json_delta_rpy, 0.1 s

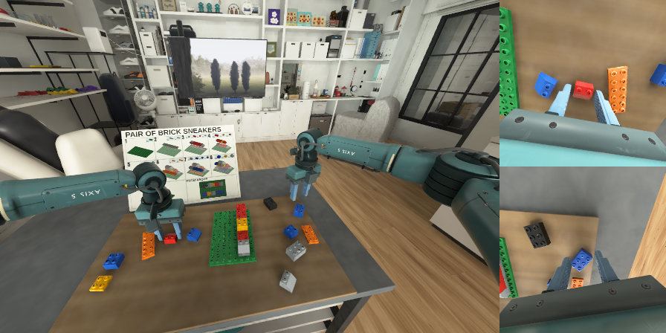R 556 -262 72, 0 1 -100, 31 -95 -1, 44. L 484 172 30, 0 -1 -100, 6 100 -1, 44. Base. Camera 119 -14 462, 85 -13 -50, -15 -99 0

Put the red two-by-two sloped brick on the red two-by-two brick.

{"left": {"position": {"x": -0.6, "y": -0.1, "z": -1.6}, "grip": 0.03}}
